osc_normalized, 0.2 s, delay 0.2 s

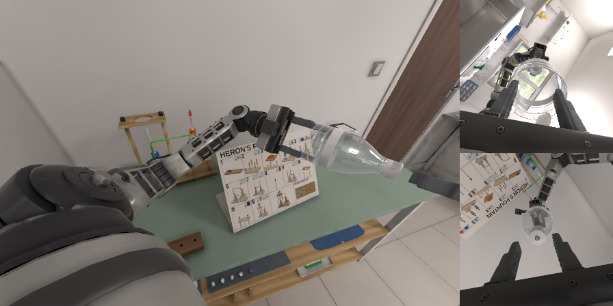R 443 -26 397, -2 100 -7, -89 1 47, 50. L 441 144 393, 1 -100 4, 50 4 86, 55. Base. Head 45 36. Camera 102 62 580, 57 57 -58, 71 -71 0

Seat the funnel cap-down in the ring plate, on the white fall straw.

[-0.021, -0.178, -0.020, -0.210, -0.283, 0.201, 0.09, -0.057, 0.164, 0.040, 0.063, 0.043, 0.040, -0.05, 0.000, 0.000, 0.000, 0.000, 0.000]
